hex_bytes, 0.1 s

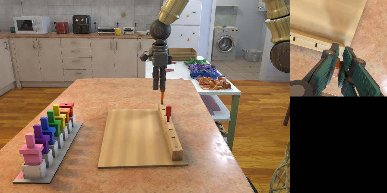R 63 320 1039, 1 100 1, -6 0 100, 11. Base. Camera 454, 0 34 94, 100 -1 0

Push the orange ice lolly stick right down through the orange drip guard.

8797D772B800800800FFF800800800
